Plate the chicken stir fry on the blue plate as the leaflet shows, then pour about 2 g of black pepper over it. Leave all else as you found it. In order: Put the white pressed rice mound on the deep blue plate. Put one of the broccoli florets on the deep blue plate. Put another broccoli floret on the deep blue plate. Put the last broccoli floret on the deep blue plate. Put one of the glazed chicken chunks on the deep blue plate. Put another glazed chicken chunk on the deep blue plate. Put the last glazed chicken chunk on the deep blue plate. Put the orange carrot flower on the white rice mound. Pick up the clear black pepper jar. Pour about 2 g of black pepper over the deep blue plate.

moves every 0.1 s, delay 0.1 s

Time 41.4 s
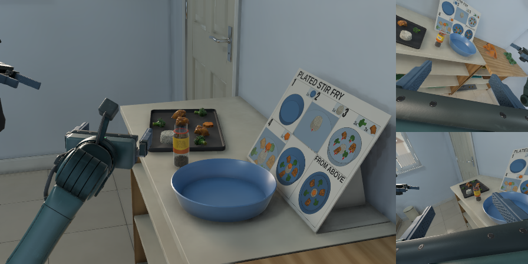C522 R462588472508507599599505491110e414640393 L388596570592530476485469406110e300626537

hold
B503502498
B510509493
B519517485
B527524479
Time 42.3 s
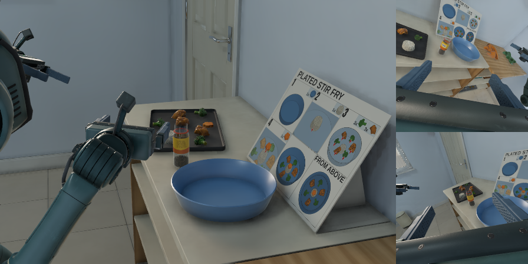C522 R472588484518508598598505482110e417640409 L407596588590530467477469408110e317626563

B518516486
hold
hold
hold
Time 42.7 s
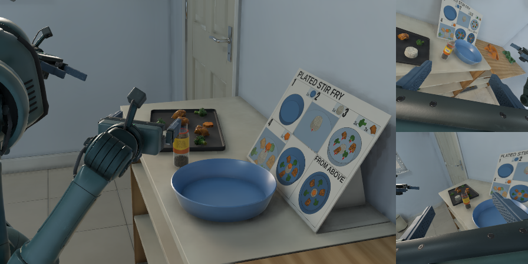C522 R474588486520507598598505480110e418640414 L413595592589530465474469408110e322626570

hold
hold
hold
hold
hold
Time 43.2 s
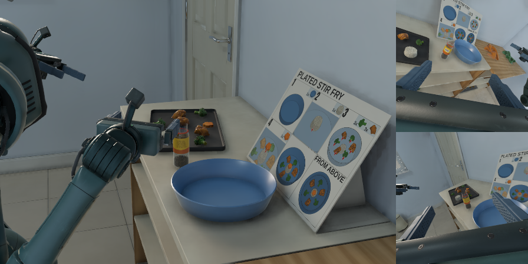C522 R474588486520507598598505480110e418640414 L413596592589530465475469408110e322626570

L502499500499500500500
L506498499498501500500e505503506
L511497498496502499500e510506511
L516496498494503499500e514507516
L520494497493504499500e518508521
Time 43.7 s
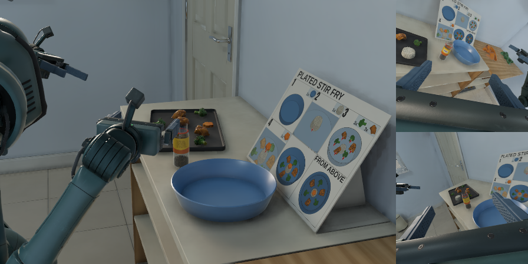C522 R474588486520507598598505480110e418640414 L416595592588528462473466410110e326628574

L524492495492504500500e522508524
L528492494491505501500e526507527
L531493493492505502500e530505530
L533494493493505504500e532504531
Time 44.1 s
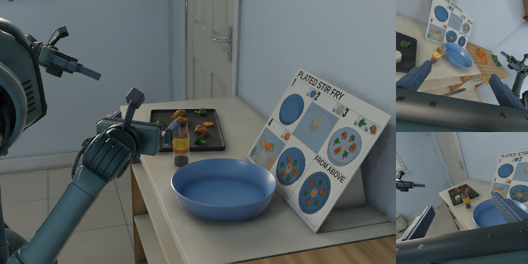C522 R474588486520507598598505480110e418640414 L427592590585523453467455417110e336631586

L534495492494505505500e535501532
L536495492496504506500e536496533
L538496491497503508500e538492534
L538497490499502510500e538487534
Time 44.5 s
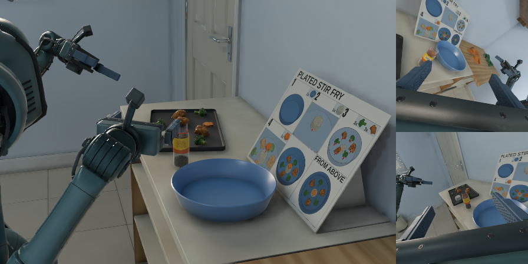C522 R474588486520507598598505480110e418640414 L442590586580526446466446423110e352630600

L537498491501501511500e537482533
L536499493502499511500e534478532
L535501497503496511500e531474530
L533503501505493511500e527471528
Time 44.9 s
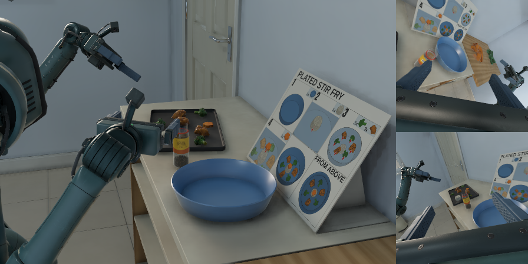C522 R474588486520507598598505480110e418641414 L457589583574539446474442423110e366621613

L531505507508491511500e524469525
L528509515510490510500
L526515523513489509500
L524520529516489509500
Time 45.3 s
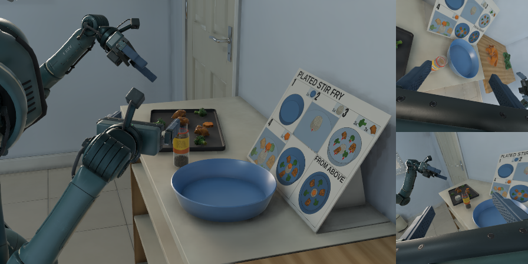C522 R474588486520507598598505480110e418640414 L470592587573556461493449414110e375609622

L521521534518489508500e511478511
L516520536518489507500e507479509
L512518536517490507500e507483507
L509514535516491506500e506484506
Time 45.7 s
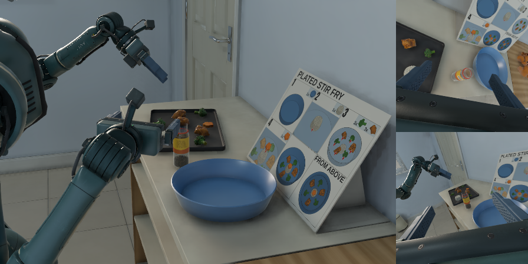C522 R474588486520507598598505480110e418640414 L478602603569572492514475404110e379600626

L507510533514492505500e505486505
L504508530512492504500e502488504
L502506525510493503500e502490503
L501504519508495503500e501492503
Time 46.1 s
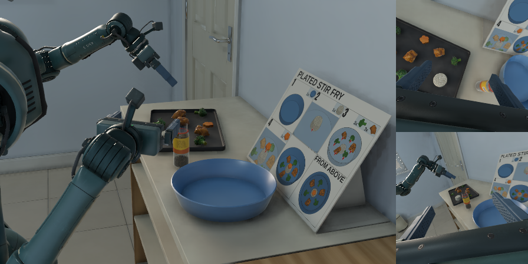C522 R474588486520507598598505480110e418640414 L480605614564576510525492403110e380595628

L500502513506497502500
L500501507
L500500503501499500500
hold
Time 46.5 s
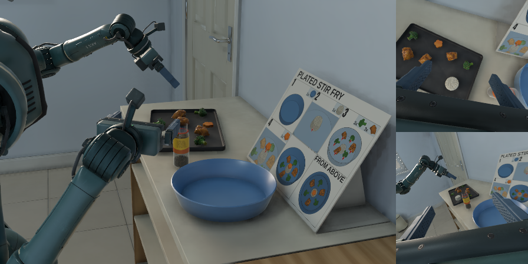C522 R474588486520507598598505480110e418640414 L480606619562577518529500404110e381594628

hold
hold
hold
R509502498497501500500 L496508498500498501460
R520504496494503501500 L493518497500496501460
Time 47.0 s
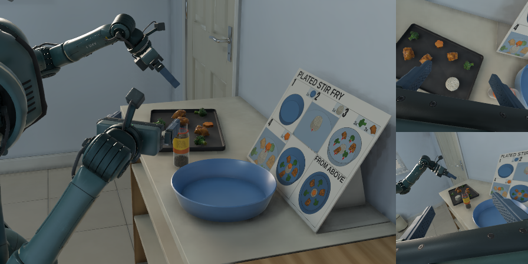C522 R476588486520509597598505479110e419640413 L480607619561577519530500405105e380594628

R533507493490505502500 L489530495499493501463
R543509491486506503500 L485537493499491502500
R548510489485506503500 L483540492499490502500
R549511488485507504500e538476488 L484539493499490502500
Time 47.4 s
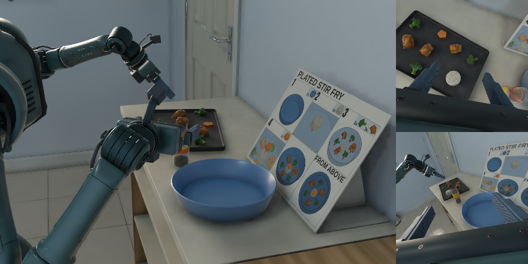C522 R492592482527527593596504471110e433632406 L474621616557578526541500409069e375597628

R550511488484507504500e537474492 L488531495499492501500
R550511488484507505500e537472494 L492521496499495501500
R549510488485507505500e535472497 L496510498
R550511488484507505500e535472502
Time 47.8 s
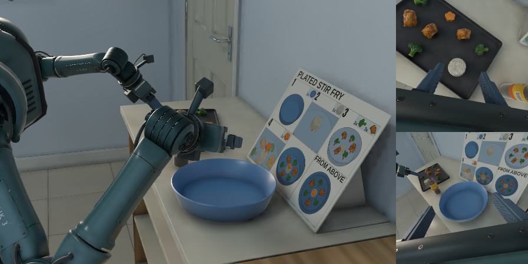C522 R511596478532546583593503462110e448621404 L470631615554579529548500412068e372599627

R549510488484507506500e534472507 L500500500
R548510487485507506500e533472511
R547510488486507506500e531474515
R544510489487506506500e529475518
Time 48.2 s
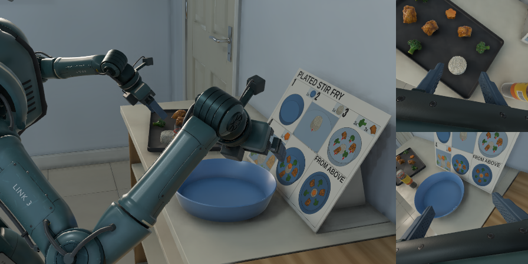C522 R534601472535568565588501452110e462609408 L470631615553579529548500412068e372599627

R534508492489504505500
R523505495493503503500
R512502498496502502500
hold
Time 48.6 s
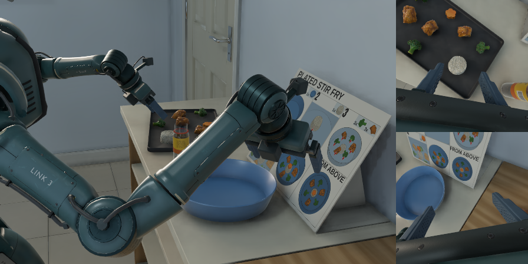C522 R545603469534576555585500448110e469603413 L470631615553579529548500412068e372599627

hold
hold
hold
L503509503
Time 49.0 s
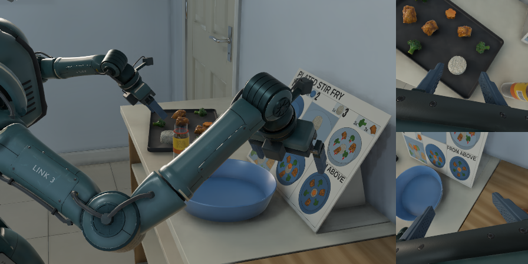C522 R545603469534577555585500448110e469602413 L470631615554579529548500412068e372599627

L507520507
L511531510
L513535511
L511534509
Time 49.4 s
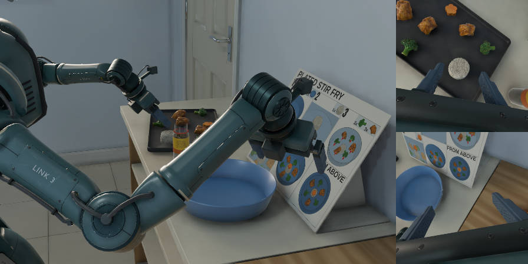C522 R545603469534577555585500448110e469602413 L474642618553579529548500412068e374604625

L509529506
L507522503
L505515502
L502508501
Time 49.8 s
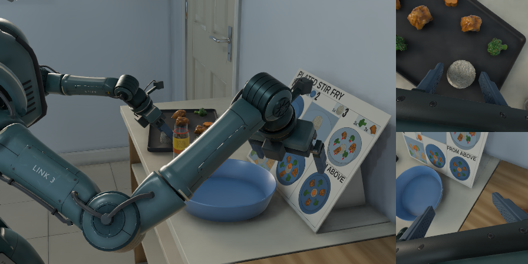C522 R545603469534577555585500448110e469602413 L477653620553579529548500412068e375609622

hold
hold
L500499500500499500496
hold
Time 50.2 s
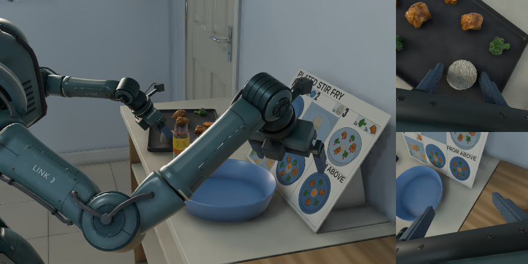C522 R545603469534577555585500448110e469602413 L477653620553579530549500413064e375609622

L500500500500500500496
L500500500
L500500500500500500496
hold
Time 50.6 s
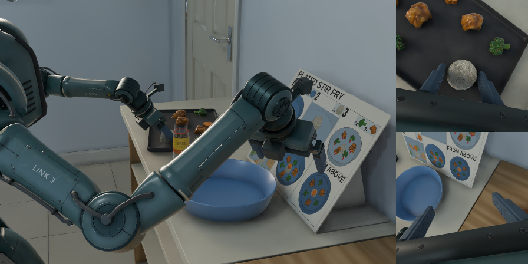C522 R545603469534577555585500448110e469602413 L477653620553579530549500413056e375609622

L500500500500500500496
hold
L500500500500500500496
hold
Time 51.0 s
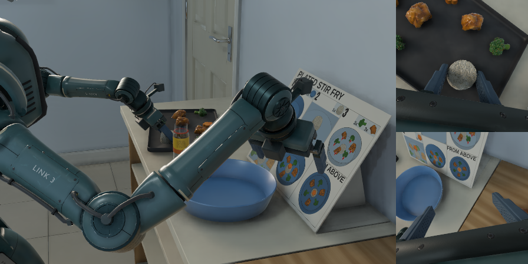C522 R545603469534577555585500448110e469602413 L477653620553579530549500413052e375609622

L500499500500500500496
L500492500500500500505
L500482500
L500470500
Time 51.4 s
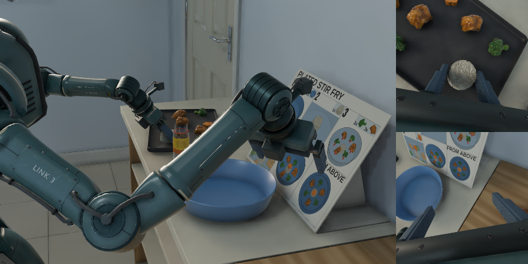C522 R545603469534577555585500448110e469602413 L477649620553579530549500413051e376608623

L500463500
L500465501500500500505
L500475500
L500487500
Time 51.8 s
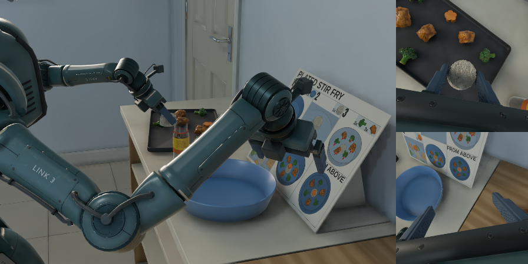C522 R545603469534577555585500448110e469602413 L477636620553579530549500413050e377604625

L500495500
hold
hold
L508497493500502500500
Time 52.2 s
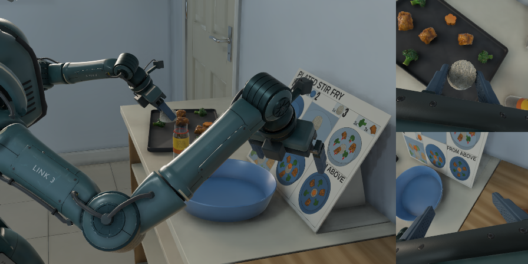C522 R545603469534577555585500448110e469602413 L477635620553579530549500413050e377603625

L516494485500504500500
L527490475500507500500
L534488468501509500500
L538487463501510499500
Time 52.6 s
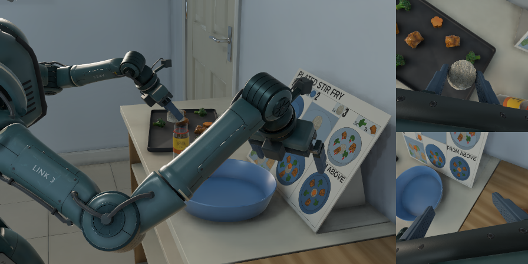C522 R545603469534577555585500448110e469602413 L487631611555580525541500409050e389607621

L538487460500510499500
L536488459500511500500
L534489457500511500500
L532491454500511499500
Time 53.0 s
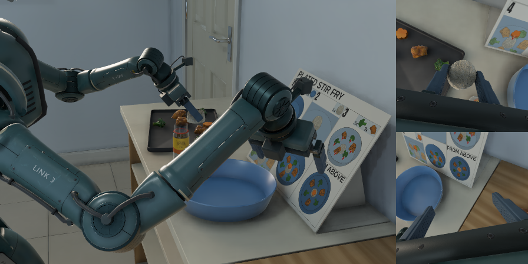C522 R545603469534577555585500448110e469602413 L503627594558580516526500403050e407609613

L529493452500511499500
L525496451500512500500
L522498449500512500500
L518500447500512500500
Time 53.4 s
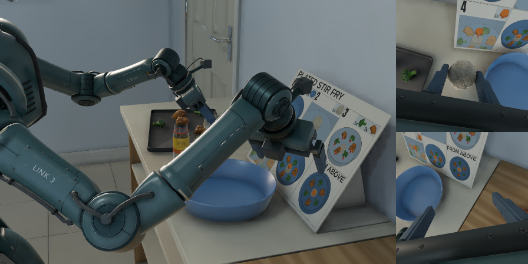C522 R545603469534577555585500448110e469602413 L515625571561579505508500400050e420609603

L514502446500511499500
L509506445500511499500
L505508444500511500500
L501510445500511500500
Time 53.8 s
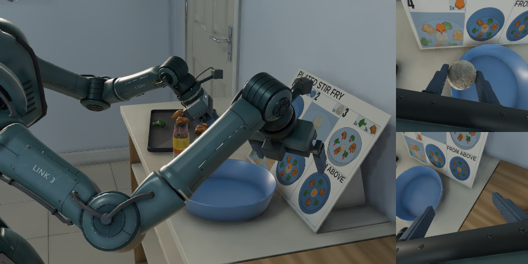C522 R545603469534577555585500448110e469602413 L519628547561579495491500400050e429609593

L497513446499511500500
L495520452499509500500
L495525459500508500500
L496526475500505500500
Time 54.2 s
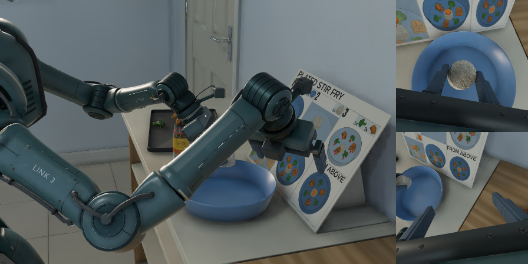C522 R545603469534577555585500448110e469602413 L517636528559579487479500402050e432613584

L498522489
L499513497
hold
hold
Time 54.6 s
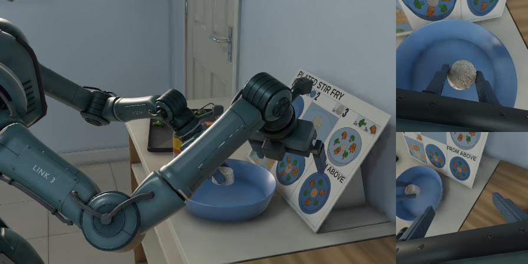C522 R545603469534577555585500448110e469602413 L517641527559579487478500402050e430615583

hold
L500508501500498500500
L501517502500497500500
L500522502500497500500
L500520502500497500500
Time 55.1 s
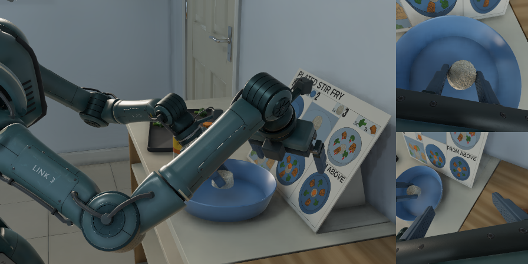C522 R545603469534577555585500448110e469602413 L517646527560579488481500402050e429618582

L500518501
L500513500500500500513
L500507500
hold
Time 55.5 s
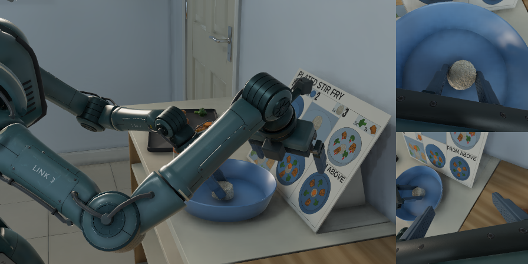C522 R545603469534577555585500448110e469602413 L517653527560579489482500402058e428620581

hold
hold
hold
L496489500
L492477501
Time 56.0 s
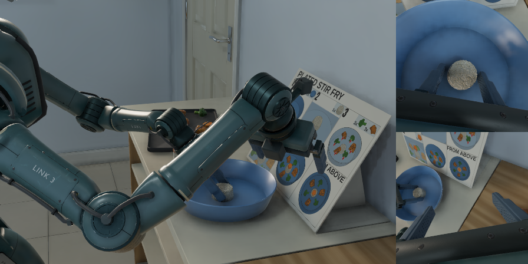C522 R545603469533577555585500448110e469602413 L516651528560580489482500402063e428619582

L488465504500501500500
L486458509500502500496
L487453518
L489455527500502501496
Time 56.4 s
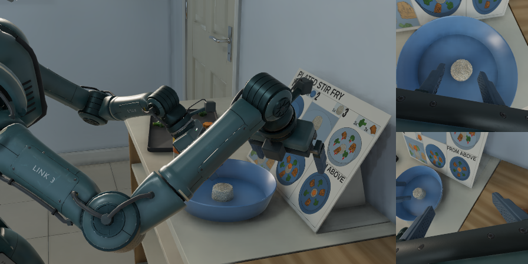C522 R545603469533577555585500448110e469602413 L511632533560579488480500402059e428615588

L492456535500502501496
L493460538501502501500
L493462542501502501496
L493465545
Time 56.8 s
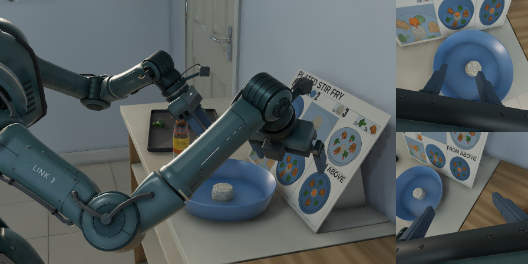C522 R545603469533577555585500448110e469603413 L508617547559580487478500402051e426607599

L493472547500502501500
L493478549500503501500e482489524
L493486553e477493524
L492497554500502501500e474496523
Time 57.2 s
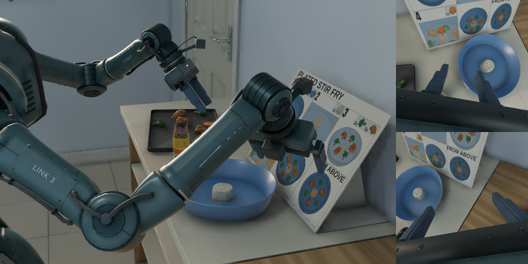C522 R545603469533577555585500448110e469602413 L505607568557580485475500403051e419601610

L492508554501502501500
R500500500 L492517553501502500500
L493525549500502500500
L494532546500502501500
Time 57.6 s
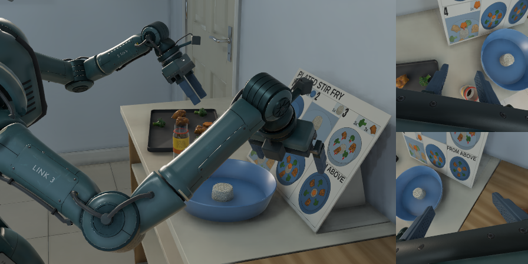C522 R545603469534577555585500448110e469602413 L501615592556581483471500404051e406602618

L495537542500502501500
L495539539500502500500
L494540537
L494539535501501500500
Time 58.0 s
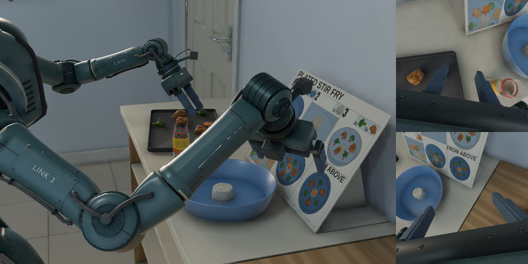C522 R545603469534577555585500448110e469602413 L498630607555581482469500405051e396604621

L496531527
L498522519500501500500
L499511509
hold
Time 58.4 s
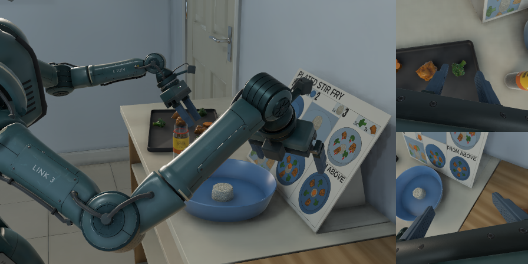C522 R545603469534577555585500448110e469602413 L497640615555581481467500405051e393606621

hold
L500500500
L501501500
L504510499
L507519498
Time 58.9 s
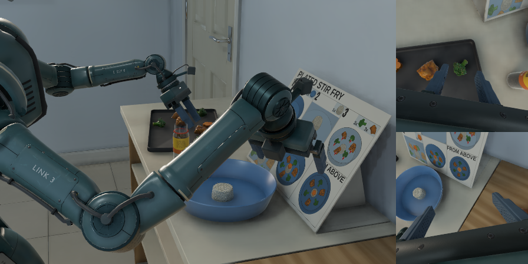C522 R545603469534577555585500448110e469602413 L498642615555581481468500405051e394607620

L509527497
L510528496
L507523497
L505515498
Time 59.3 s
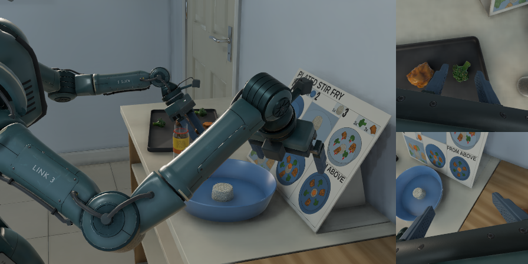C522 R545603469534577555585500448110e469602413 L501652614555581481467500405051e397610617

L502508499
hold
hold
L500500501500500500495
hold
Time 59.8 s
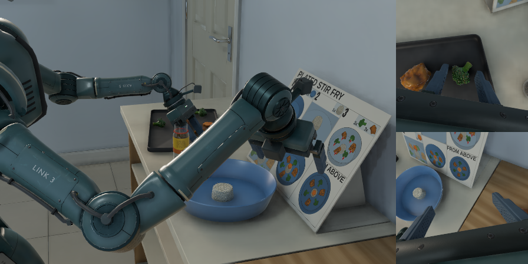C522 R545603469534577555585500448110e469602413 L502654614555581481467500405051e397611616

hold
hold
hold
L500500500500500500495
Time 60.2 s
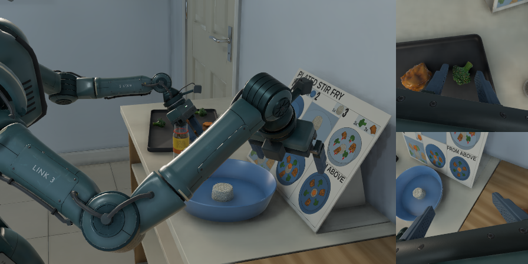C522 R545603469534577555585500448110e469602413 L502654614555581481467500405046e397611616

hold
L500500500500500500495
hold
L500500500500500500495
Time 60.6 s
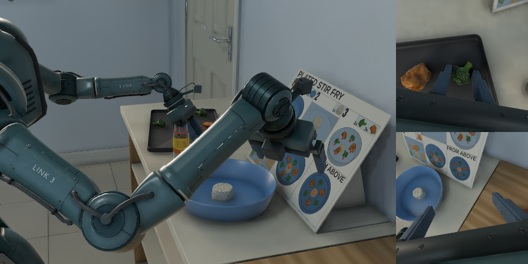C522 R545603469534577555585500448110e469602413 L502654614555581481467500405037e397611616

hold
L500500500500500500495
L500498500500500500505
L500492500500500500505
